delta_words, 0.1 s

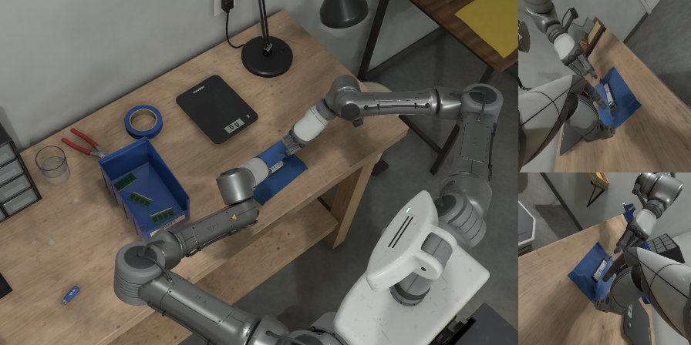R 188 1528 1007, -27 94 20, -68 -4 -73, 23, tips 14 23 134, 16 78 135, 7 47 80, -11 43 71. L 56 1528 878, -21 94 26, -70 4 -71, 23, tips 14 -24 134, 16 -79 135, 7 -47 80, -11 -43 71. Base. Camera 1586, 5 86 51, 100 -5 0

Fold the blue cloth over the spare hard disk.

R right 27 down 2 near 9 tipnear 7 tipright 7 close 1t500500500i499500500m500500500r500501499 L right 10 down 2 near 31 tipnear 7 tipright 7 close 1t500501500i500500500m500500500r500500500 B500500500
